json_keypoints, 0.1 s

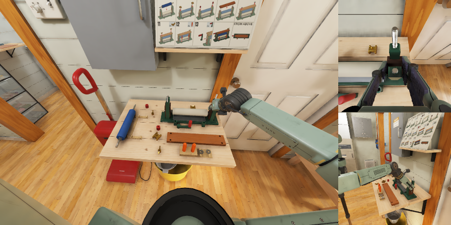R 790 -35 104, 64 19 -74, 29 -96 0, 33. Base. Head 21 43. Camera 233 30 539, 68 26 -69, 36 -93 0
{"arm": {"points": [712.7, -58.1, 193.0, 781.9, -9.4, 103.8, 797.2, -60.5, 103.8]}, "base": [0.0, 0.0, 0.000], "head": [0.369, 0.758]}

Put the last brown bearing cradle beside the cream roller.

{"arm": {"points": [713.0, -59.0, 193.0, 780.1, -3.0, 103.9, 799.8, -68.8, 103.8]}, "base": [0.0, -0.1, 0.000], "head": [0.367, 0.756]}
